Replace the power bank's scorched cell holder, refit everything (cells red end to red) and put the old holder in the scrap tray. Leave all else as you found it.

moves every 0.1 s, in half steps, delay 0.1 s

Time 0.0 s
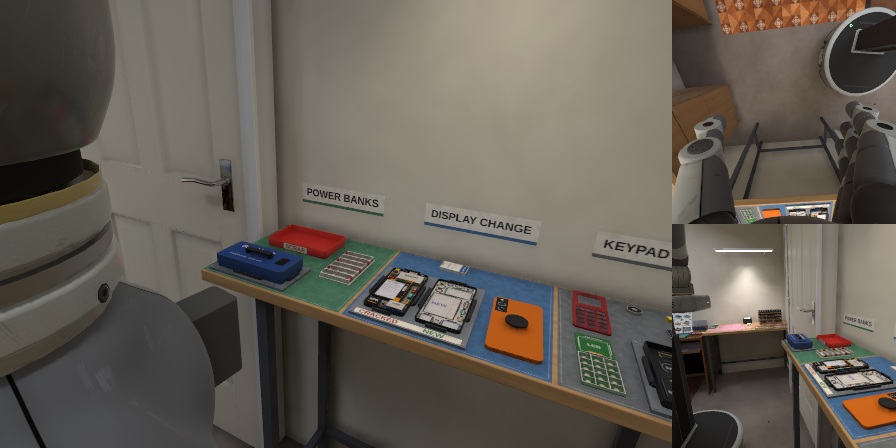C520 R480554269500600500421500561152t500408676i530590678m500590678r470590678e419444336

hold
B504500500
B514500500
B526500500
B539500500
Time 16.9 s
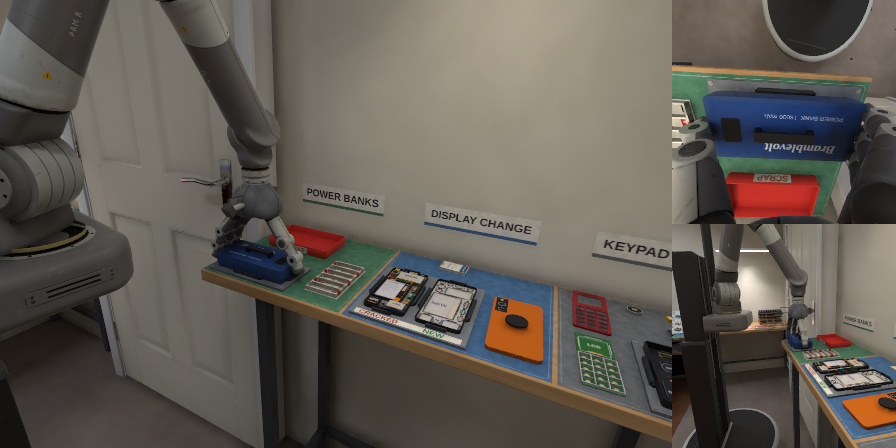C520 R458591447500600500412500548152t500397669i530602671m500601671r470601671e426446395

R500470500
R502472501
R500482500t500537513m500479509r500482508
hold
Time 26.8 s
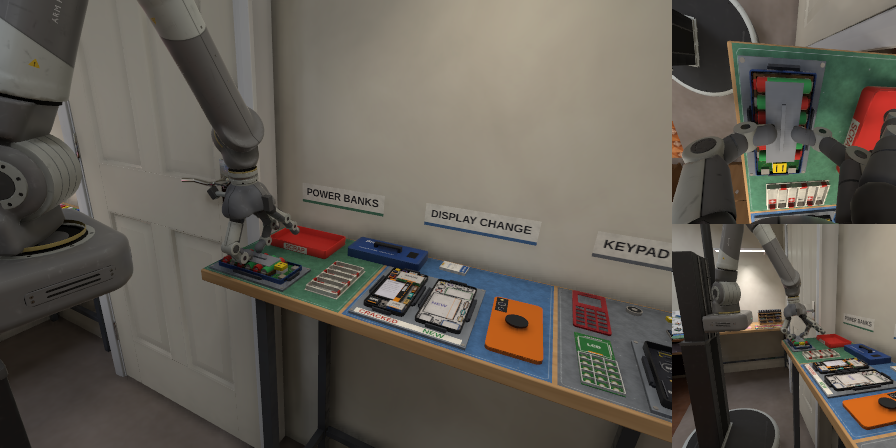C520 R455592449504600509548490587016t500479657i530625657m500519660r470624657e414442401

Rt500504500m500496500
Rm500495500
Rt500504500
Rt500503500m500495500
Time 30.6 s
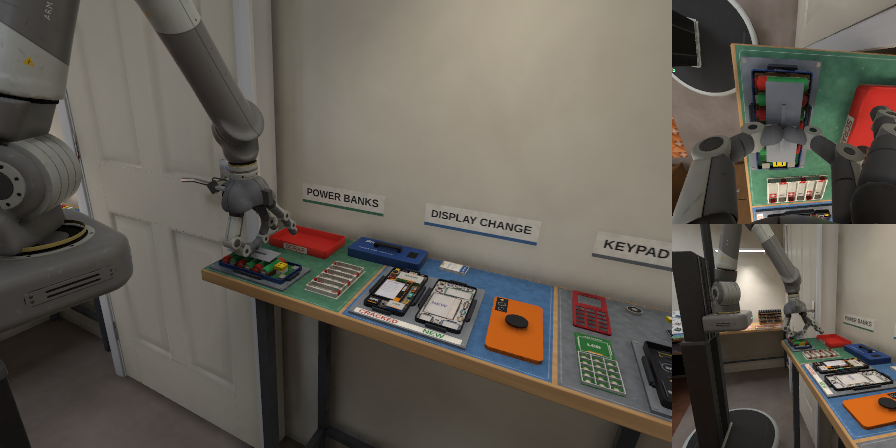C520 R455588449504600509548490587000t500487658i530616664m500508660r470615664e411441400

R529486501501484498500
R559472505501468498500
R588474508501458498500
R607482508499452497500e569524483
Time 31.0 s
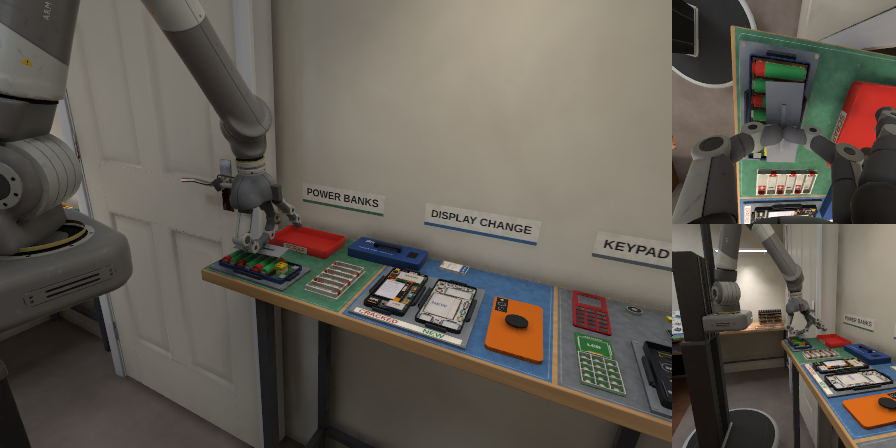C520 R461585450504599509537490592000t500487658i530619662m500508660r470618662e413441399

R615490509499448497500
R617494509499446497500
R615496510499444496500
R615498510499444496500
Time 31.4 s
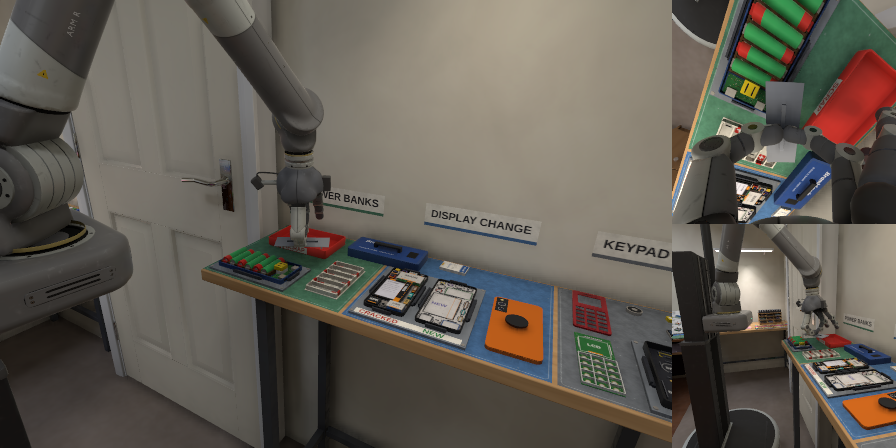C520 R486583451501600510499490600000t500487658i530619662m500508660r470618662e430448395

R615500509499444496500
R617502509499444496500
R616504511501444496500
R616508511501444496500
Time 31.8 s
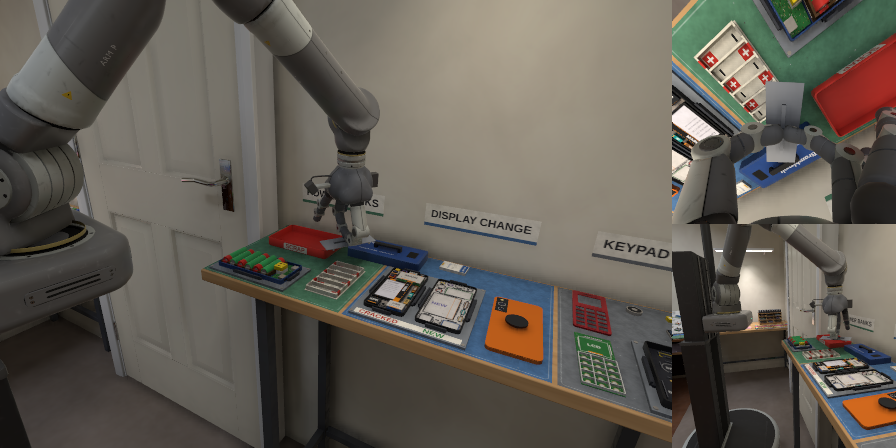C520 R511582453499600509457491590000t500487658i530619662m500508660r470618662e448461393

R617512509499446496500
R613516510500448494500
R598524509500454494500
R580532507499462496500
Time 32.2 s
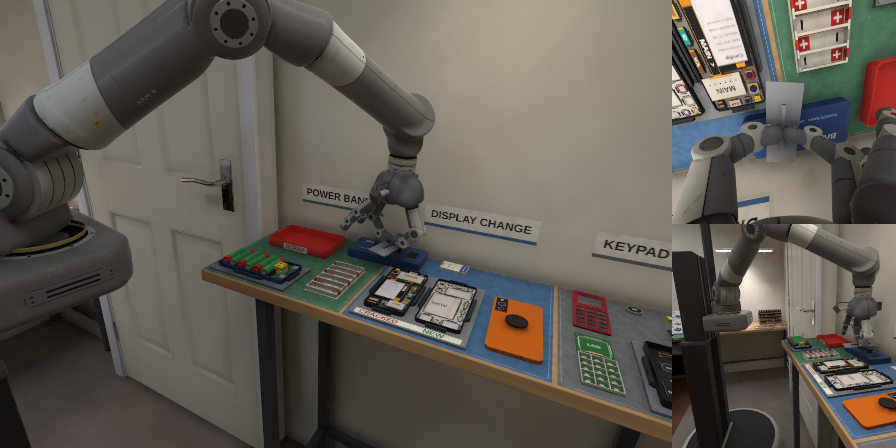C520 R537585455497600509423492564000t500487658i530619662m500508660r470618662e464479396

R547536505501476496500
R516534503501490496500
R499516502
R497504501
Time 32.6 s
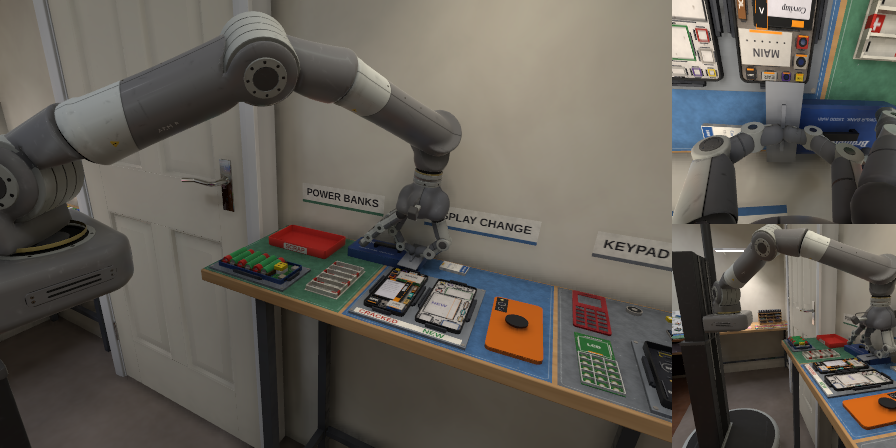C520 R548593455496600508412493548000t500487658i530619662m500508660r470618662e471492400

hold
Ri500506495r500504497
Rt500507496i500505496m500489494r500503498
Rt500502499i500501500m500496498r500501500
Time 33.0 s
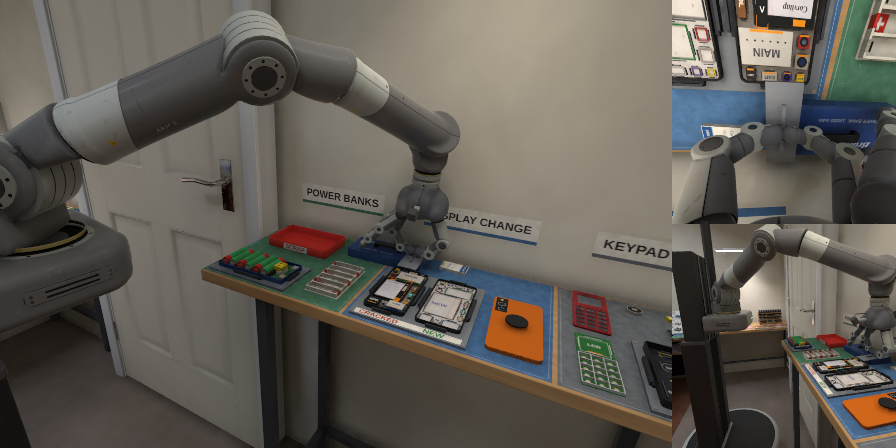C520 R548593455497600509412493547000t500487658i530620661m500508660r470619661e471492399

R499502502t500499500i500496503m500501500r500497502
Rt500498500m500502500r500497502
R497500501t500496500m500504500
R497498501t500495500m500505500
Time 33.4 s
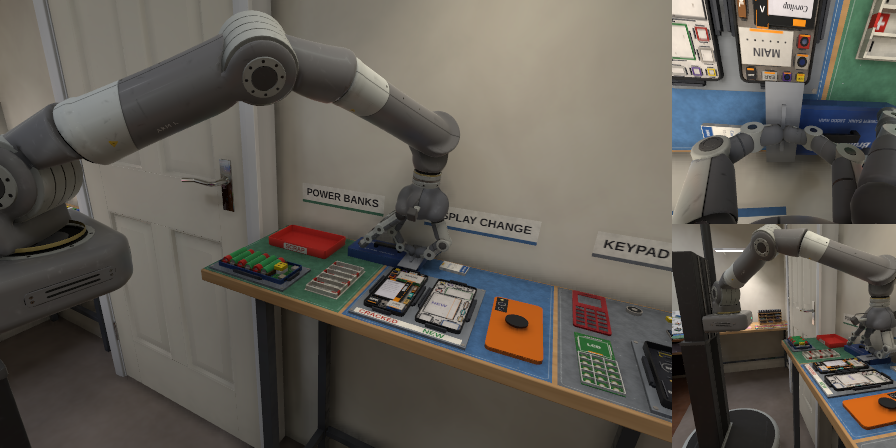C520 R548593455497600508412493548000t500487658i530619661m500509660r470618662e471492399

R499494502t500490501i500503498m500512500r500503498
R499480502t500492500i500505497m500509500r500505497
R500466500t500496500i500504496m500505500r500505496
R498458499i500502498
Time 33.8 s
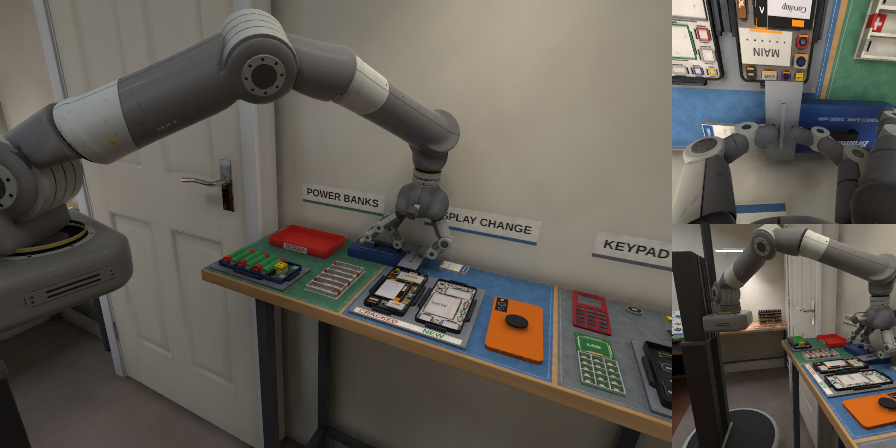C520 R548591456497600508412493548016t500479658i530622659m500518660r470621660e471491399

R498460499t500501500i500502498
R500474500r500501499
hold
Ri500504496
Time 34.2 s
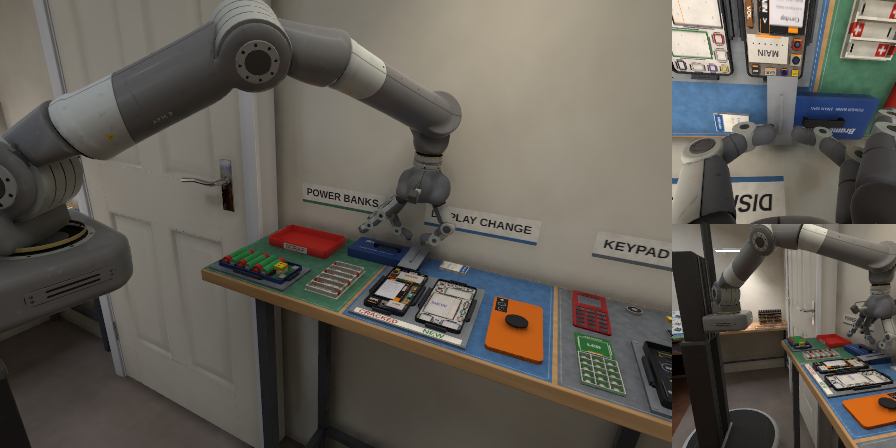C520 R548583455497600509412494548018t500478658i530621660m500519660r470624657e469487399

hold
hold
Rt500492508i500504496m500508508
Rt500473518m500530518
Rt500447520m500549519
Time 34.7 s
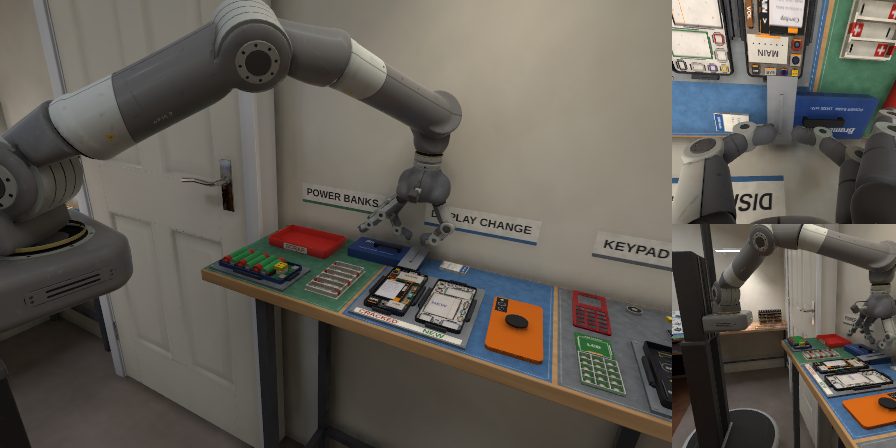C520 R548583455497600509412493548020t500477660i530621660m500521662r470624657e469487399

Rt500440511i500503497m500556510
hold
Rm500525497
Rt500488497i500503497
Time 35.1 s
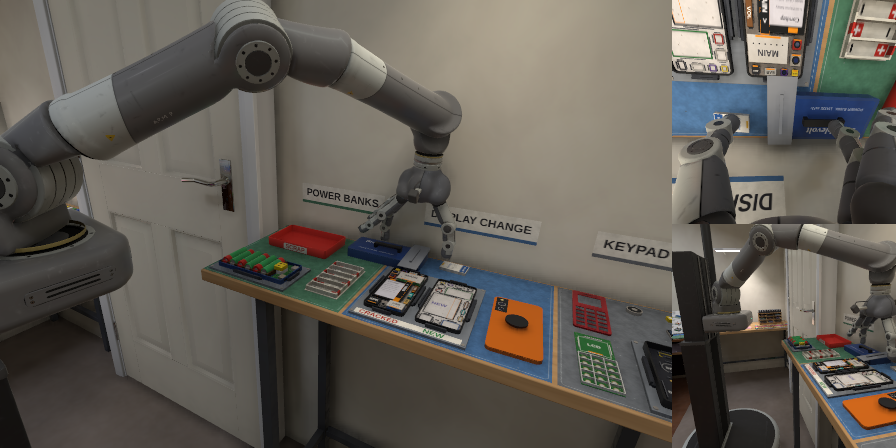C520 R548583455497600509412493548137t500419679i530621661m500579680r470624657e469487399

Rt500494498
R496498501500502500500t500501499i500505496m500496500
R473486499499514502500t500510499m500488500
R446476499497526501500t500510499
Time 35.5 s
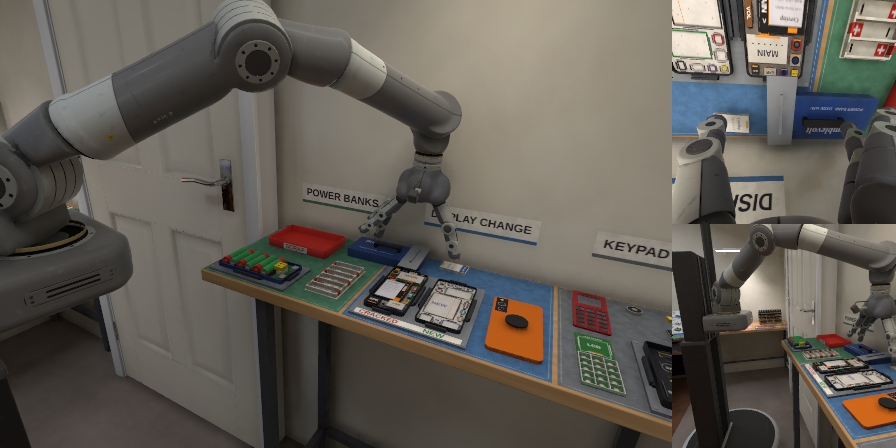C520 R548583456497600509413493548152t500409677i530620661m500589678r470624657e469487399

R416474500498536499500t500510499m500490499e454426474
R395482499499542502500t500508499m500490499
R387490497499544502500t500508500m500489500
R385494498497546503500t500507500m500488500
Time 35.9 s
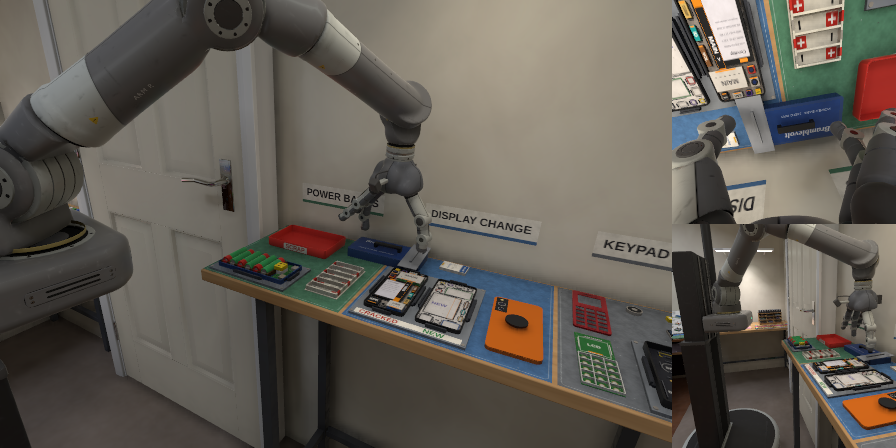C520 R531579456499600508428494569129t500422676i530623659m500574678r470624657e459472395

R384498500497548503500t500507500m500488500
R387500498499548504500t500507500m500488500
R385502498499548504500t500507500m500488500
R385504498499550504500t500508500m500488500
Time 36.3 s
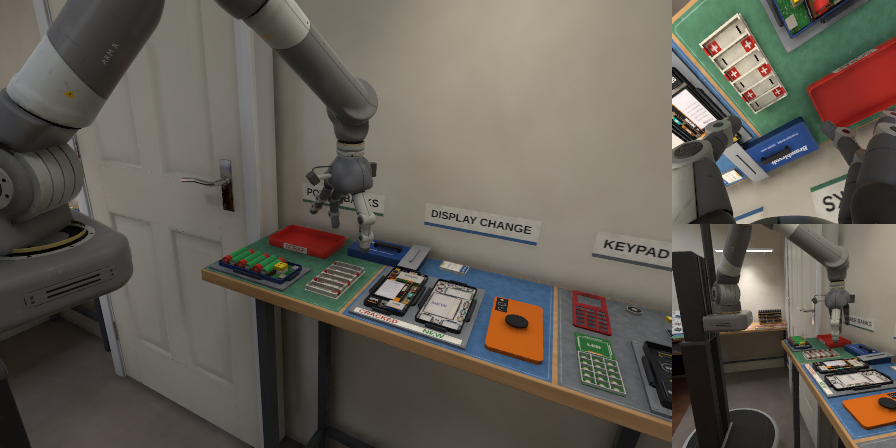C520 R505578456501600507458494590106t500430676i530623659m500560678r470624657e443456395

R387506498499550504500t500509500m500495500
R389506499499548504500t500509500m500495500
R389508499497548503500t500510500
R387510498497548503500t500510500
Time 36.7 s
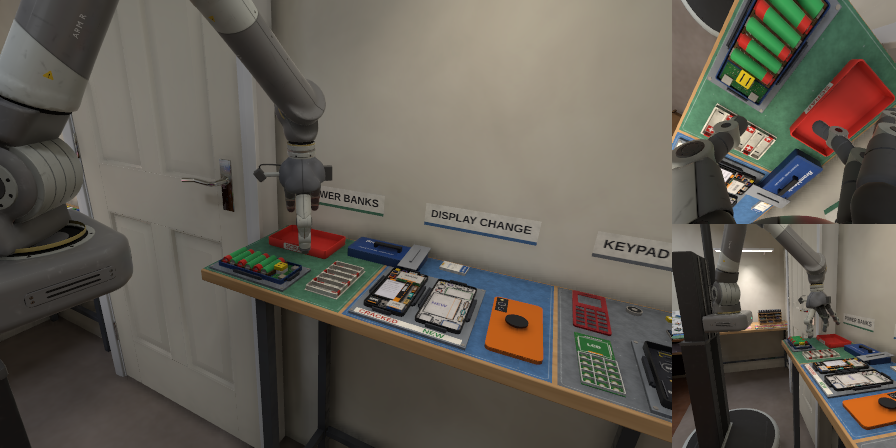C520 R480579456502600506495494600088t500439676i530623659m500550678r470624657e426446398

R387514498499546504500t500498500
R389518497499544504500t500506499i500500499m500486498r500497502
R399526498499542504500t500502500i500502498m500499500r500501500
R416532500499536504500t500504499m500502500
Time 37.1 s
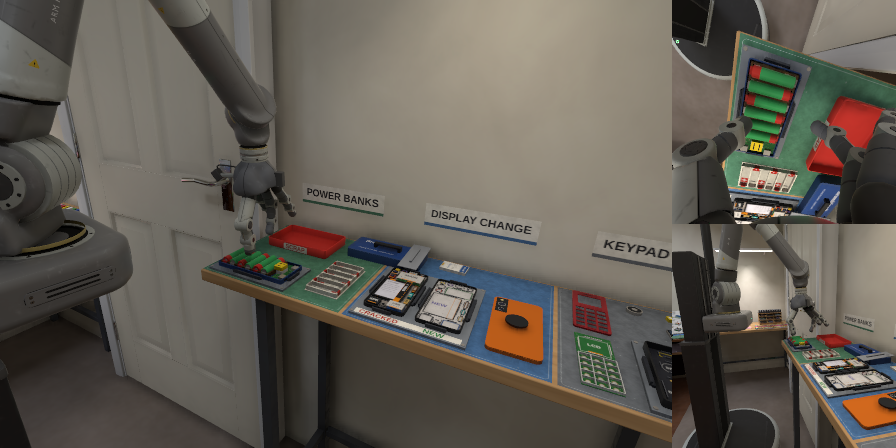C520 R455582455502600504531496595078t500444676i530622659m500545678r470624658e411441402

R449536500499522502500t500504500m500501501r500502499
R482534498499510502500i500505496m500503500
R498522499
Ri500502498
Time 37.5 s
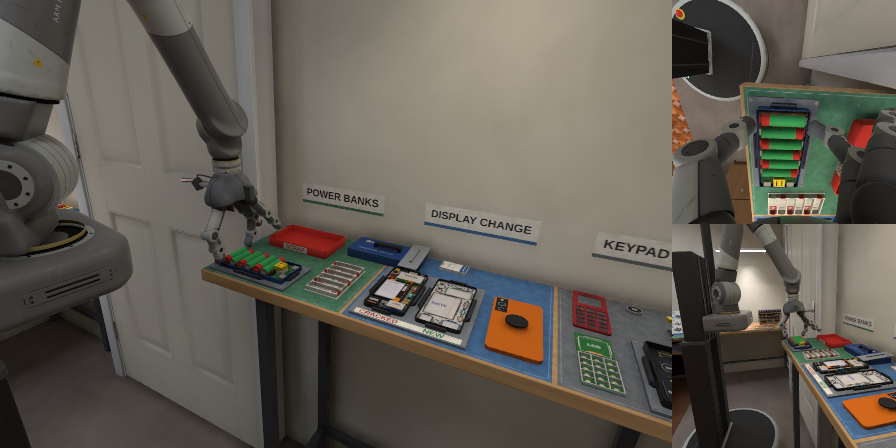C520 R443590455502600502548497588072t500449676i530623659m500544678r470625656e410441405

Rm500502500
hold
R500500500t500504500m500496500
Rt500505500m500495500
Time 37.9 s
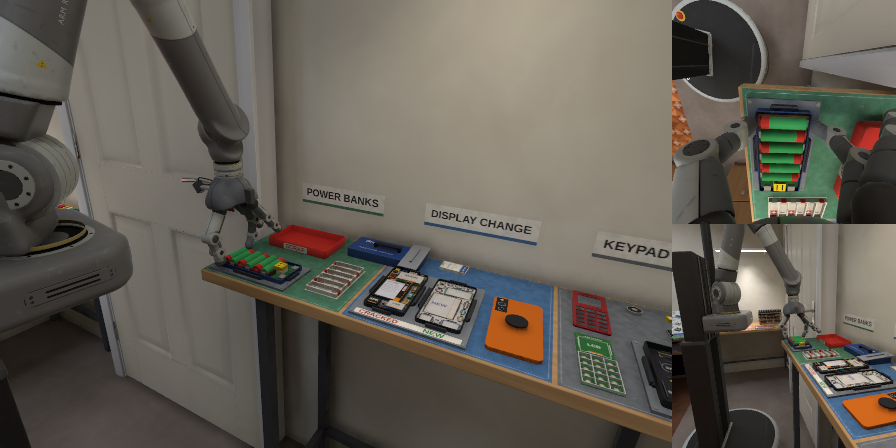C520 R443591456501600502548497588074t500450676i530625657m500547678r470625657e411441405

Rt500505500
Rt500505500m500495500
Rt500505500m500495500
Rt500505500m500495500
Rt500503500
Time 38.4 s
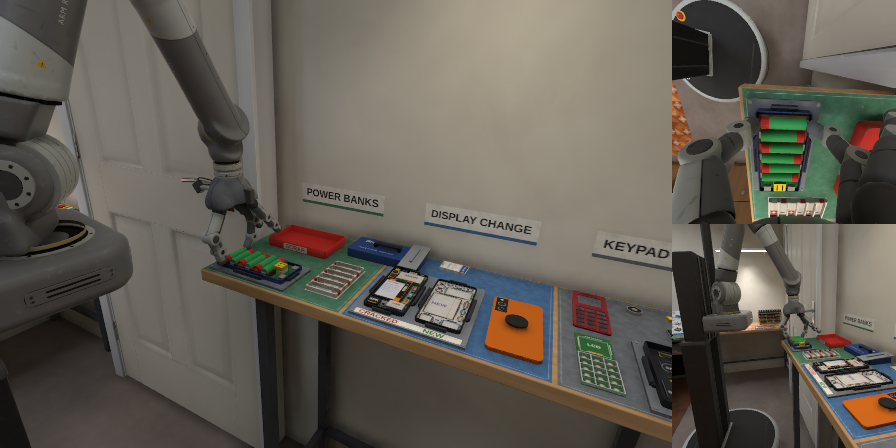C520 R443591455501600502548497588063t500455676i530625657m500541678r470625657e411441405

Rt500509498i500495504m500487497r500497503
Rt500515497i500493506m500477495r500493506
Rt500518496i500493506m500474493r500491508
Rt500518496i500492506m500473493r500492506
Ri500492506r500492506
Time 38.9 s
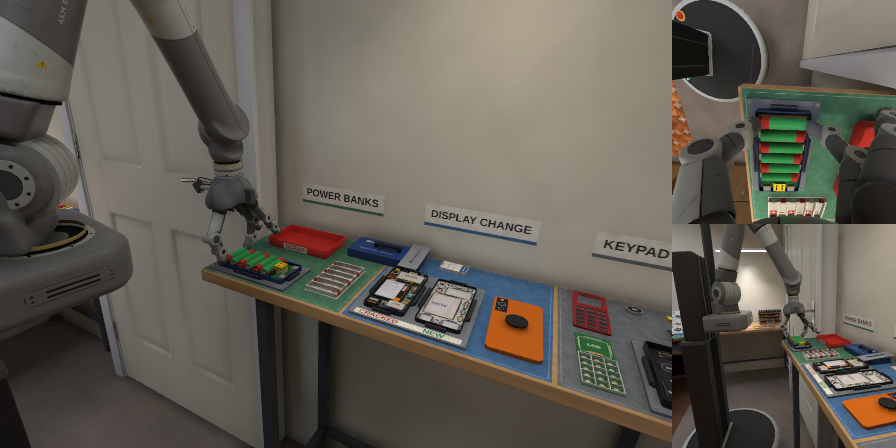C520 R443591456501600502548497588059t500457676i530618662m500540678r470618663e411441405

R500496500i500492506r500493505
R500478500t500517497i500492505
R505458497500496500500i500492505
R532454494502478501500i500492505r500501499
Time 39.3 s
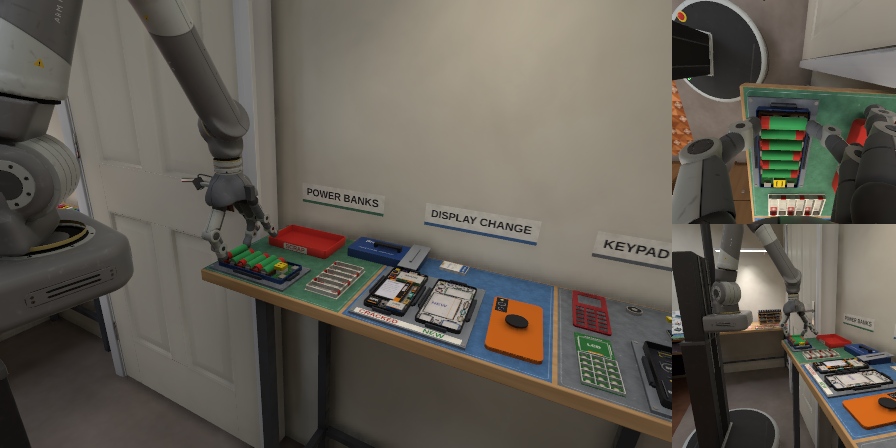C520 R443588456501600502547497588059t500458675i530608670m500540678r470607671e409441404

R563462489502456501500i500492505
R587478485502440501500
R599490482502432501500e564516479
R603498481502426501500
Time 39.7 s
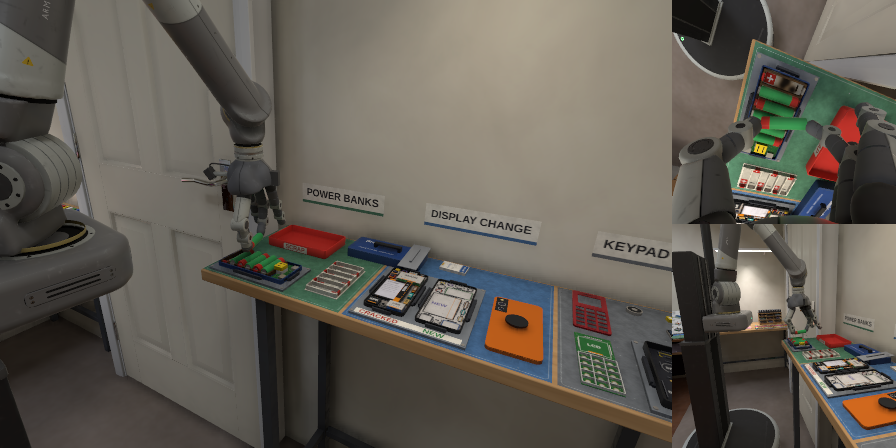C520 R457581453499600504513496599059t500458676i530600675m500540678r470603673e409440400

R607500481502424501500
R607504483503424499500
R606508480503424499500
R607514481503424499500
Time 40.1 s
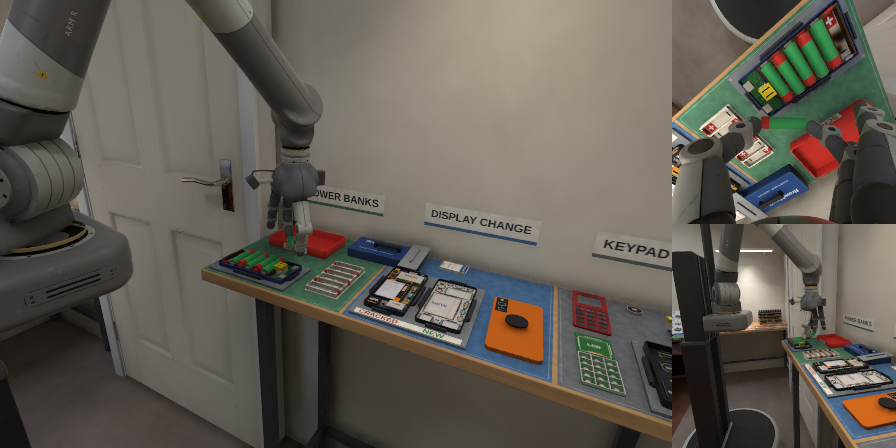C520 R481581448496600505457494590059t500458676i530599675m500540678r470603674e427446394

R609518481503424499500
R592524484503434499500
R567528488503450499500
R536520493501470498500
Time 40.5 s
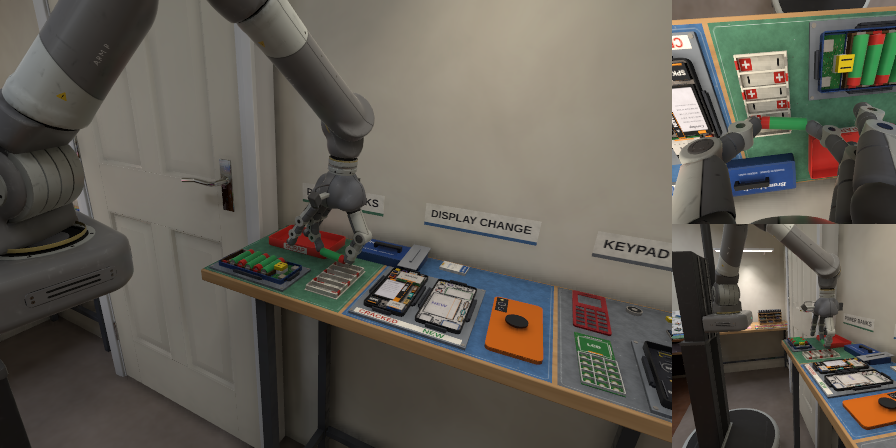C520 R502586444493600504417491555059t500458676i530599675m500540678r470603674e445458388

R511508497
hold
R497498501
hold
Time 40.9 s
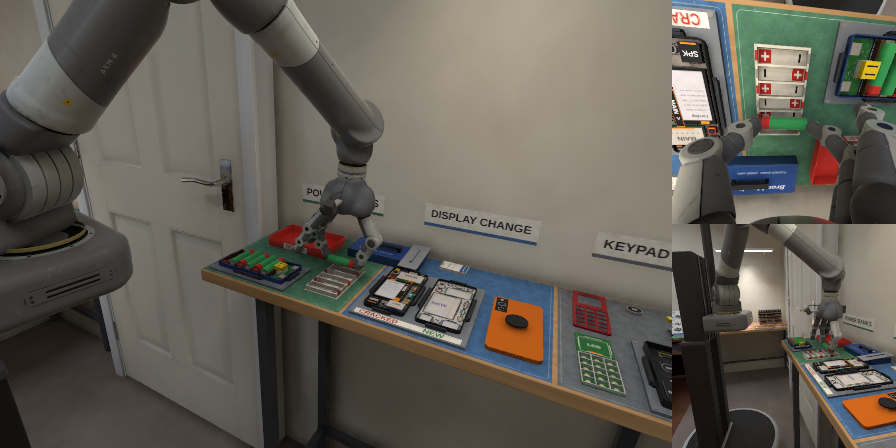C520 R505588443493600504413492548059t500458676i530599675m500540678r470603674e449462387

hold
Ri500506496r500504498
Ri500510494
Ri500510494
Ri500510494r500504497
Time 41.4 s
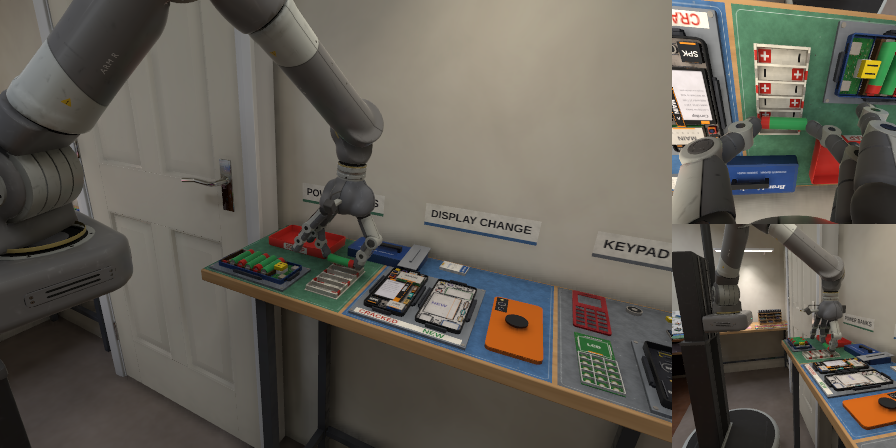C520 R505588443493600504413492548059t500458676i530603672m500540678r470605672e449462388

Ri500509493r500505497
Ri500509493r500506496
Ri500508494r500507495
Ri500509493
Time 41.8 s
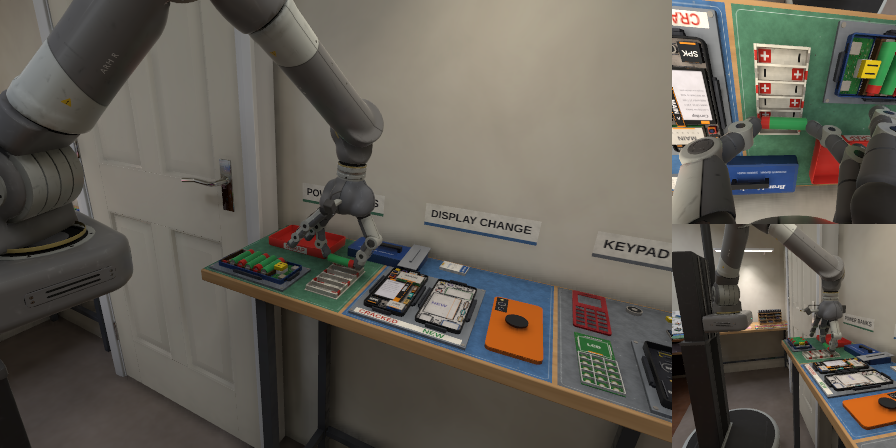C520 R505588443493600504413492548059t500458676i530615665m500540678r470610669e449462388

hold
hold
R504506499501500503500
R507514498503498505500
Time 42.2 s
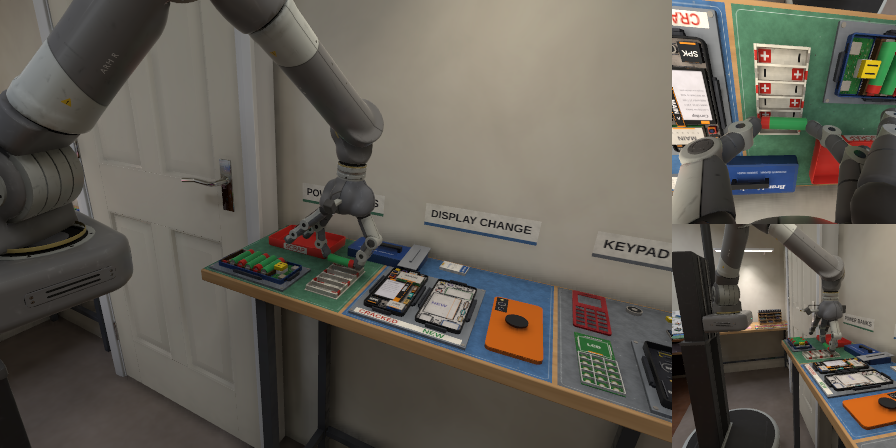C520 R505588443493600504413492548059t500458676i530623658m500540678r470615665e449462388

R505516497
R501512498
R500506500
R503504499501500498500
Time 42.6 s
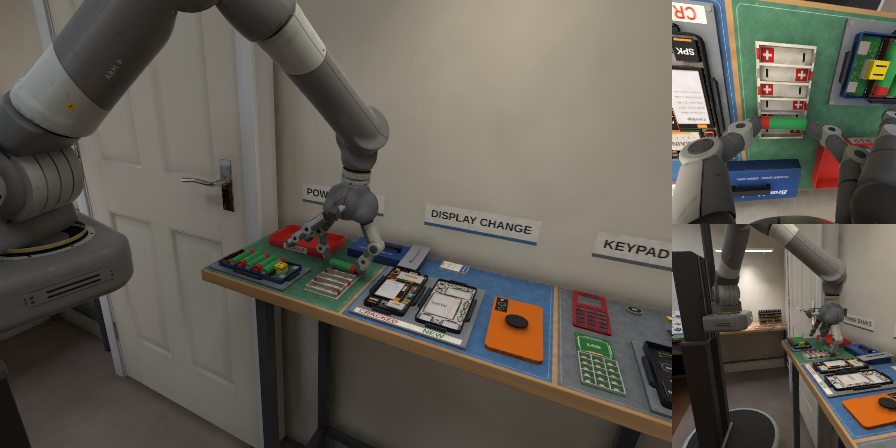C520 R506590443491599505413490547059t500458676i530624658m500540678r470615665e452464387

R502504501496500492500
R497508501494500487500
R494512504495500490500
R497514501
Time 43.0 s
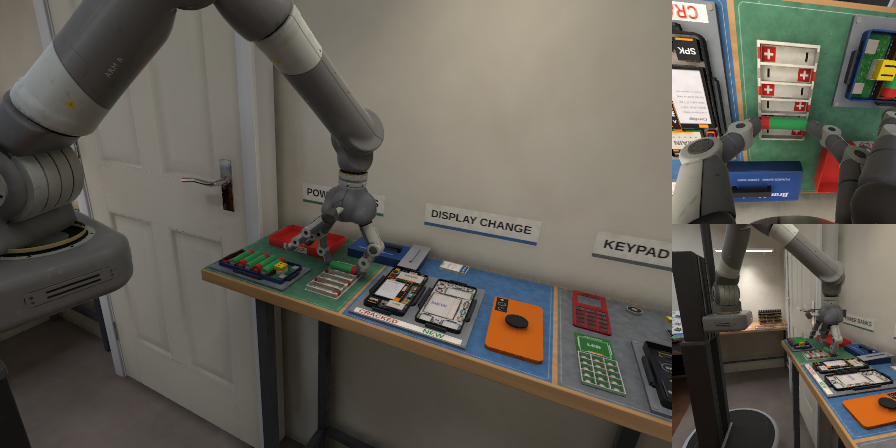C520 R506592443496600502412495548059t500458676i530624658m500540678r470615665e451463389

R499518497
R499520497
R498516499
hold
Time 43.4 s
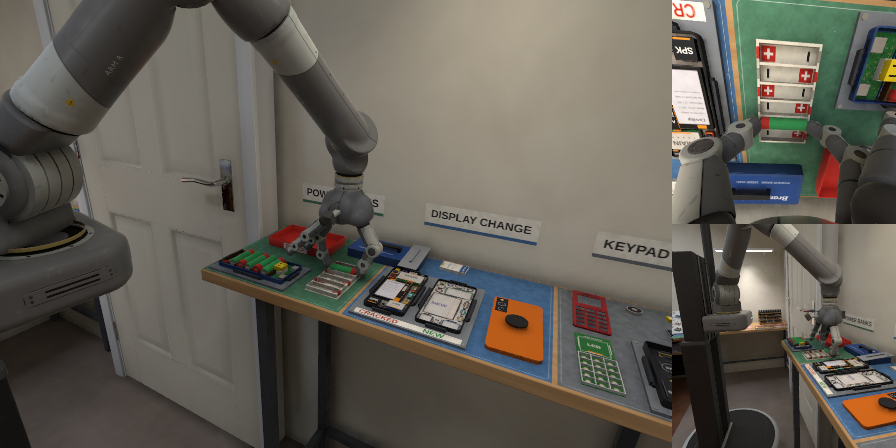C520 R506593443498600501412498548059t500458675i530624658m500540677r470615665e451463390

hold
R498508499t500509499i500501499m500486498r500503498
R498502499t500499500i500501500m500499500r500501500
R498500499t500498500m500501500r500499500
R498498499t500497500i500499501m500502500
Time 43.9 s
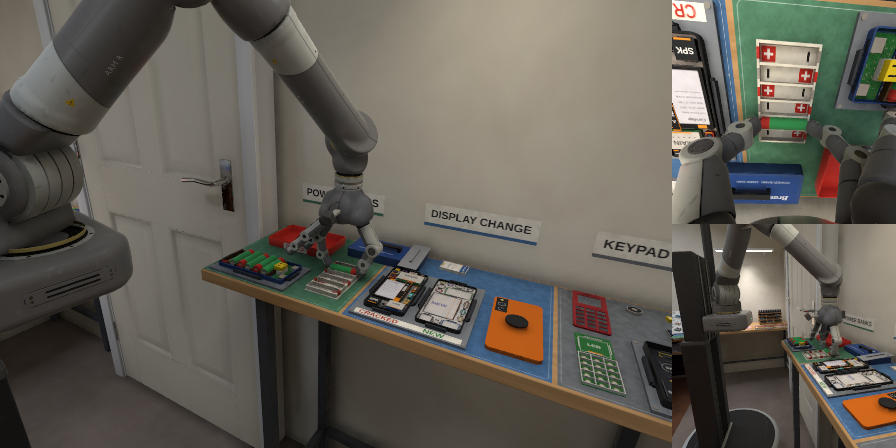C520 R506593443498600501412498548060t500457676i530624657m500541678r470617664e450463390

R497496501t500497500m500503500r500500499
R497492501500502500500t500495500m500505500r500505496
R491478501500510500500i500501499r500509493
R478466503500522500500r500508494
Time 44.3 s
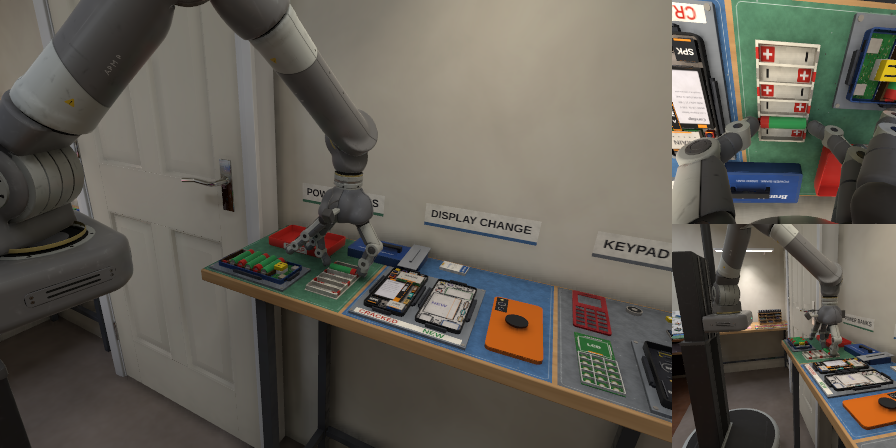C520 R506592443498600501412497548067t500453676i530623659m500544678r470610669e450462390

R442466508500544500500i500502498r500507495
R411474515500564500500r500505496
R398482517500574500500r500505496
R398488515499578502500i500503497r500507494
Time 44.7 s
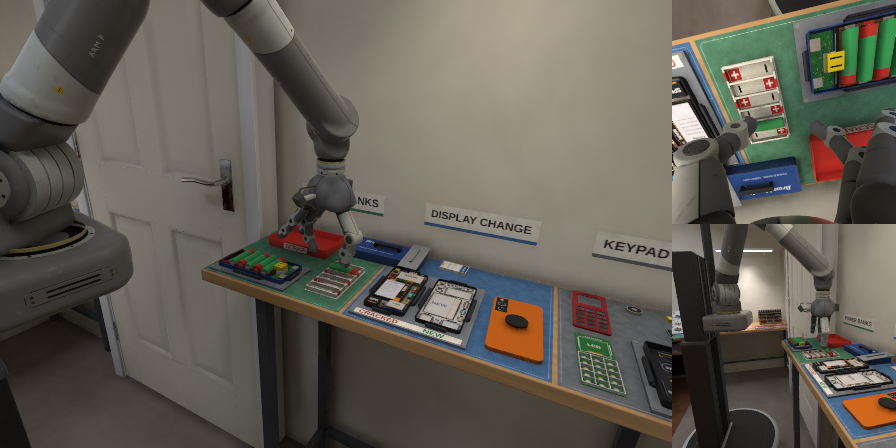C520 R494586445499600502432498573073t500451676i530622659m500547677r470617663e439453392

R401494514499578502500
R400496515499576502500r500504496
R398498515499576502500
R398504515501576503500
